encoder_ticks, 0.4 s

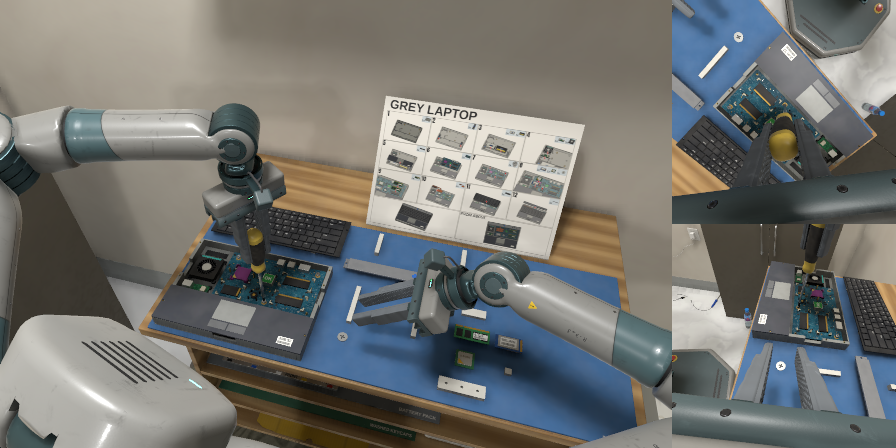R joints 84 75 -87 131 -66 42 -35, 467 -183 940, 15 78 -61, 98 -19 -1, 32. L joints 109 20 -94 103 108 -89 -54, 542 22 997, 0 0 -100, -69 72 0, 29. Torso joints 608. Base. Camera -56 -180 1696, 69 6 -72, 8 -100 0
3005,2900,1054,3543,1294,2525,1653,32,3286,2273,982,3221,3273,1041,1437,29,608,0,0,2048

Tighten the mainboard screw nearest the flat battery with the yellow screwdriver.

3005,2900,1054,3543,1295,2526,1654,32,3237,2270,1045,3222,3240,987,767,20,607,0,0,2048
